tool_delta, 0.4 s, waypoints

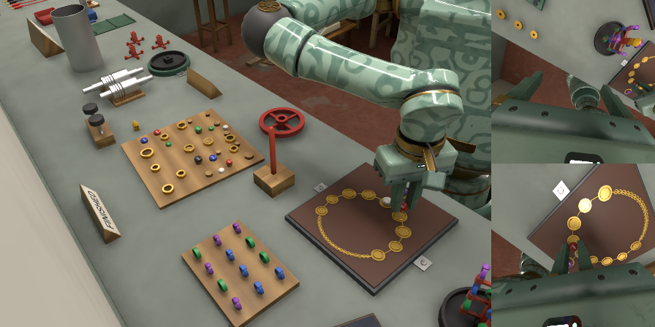R 229 537 481, 0 100 0, -99 0 -16, 17. L 437 363 289, 0 100 0, -82 0 57, 110. Base. Camera 1450, -6 66 75, 100 8 0

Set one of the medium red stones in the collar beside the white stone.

R500501504500500501494 L500500500 B500500500
